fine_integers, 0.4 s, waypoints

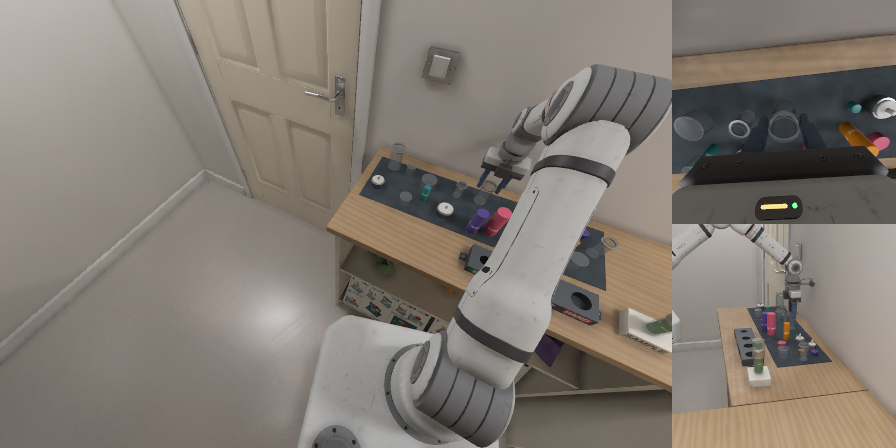R 661 -177 936, 0 1 -100, -28 -96 -1, 44. Base. Camera -7 166 1569, 55 12 -83, 22 -98 0
66114,-17735,93592,-31053,4385,-8,4432,0,0,0

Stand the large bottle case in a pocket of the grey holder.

66093,-17767,98450,-31035,4527,-26,3893,39,0,0
